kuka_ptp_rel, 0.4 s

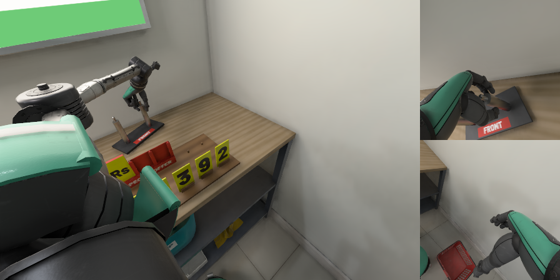R joints 87 113 -19 137 125 -91 28, 249 -292 387, 0 0 -100, 99 17 0, 96, tips 15 -12 123, 21 106 124, 4 106 125, -13 107 122, -28 104 102. L joints 117 91 -113 60 55 -82 86, 312 811 118, 2 0 -100, 39 -92 1, 30, tips 15 -24 124, 24 -70 125, 7 -69 125, -10 -41 61, -22 -40 55. Torso joints 238. Base. Head 48 36. Camera 116 65 478, 46 60 -65, 74 -67 -10

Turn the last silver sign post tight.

R: PTP_REL {A1 0.21, A2 0.13, A3 -0.04, A4 0.05, A5 0.16, A6 -0.04, A7 -0.04}
L: PTP_REL {A1 -8.79, A2 -14.37, A3 -0.70, A4 -22.22, A5 11.62, A6 -6.62, A7 12.19}
L: GRIP(30.3)
L: SET_ring({ring_x 0.1, ring_y 0.2, ring_z 1.9})
L: SET_little({little_x 1.2, little_y 1.7, little_z 3.7})
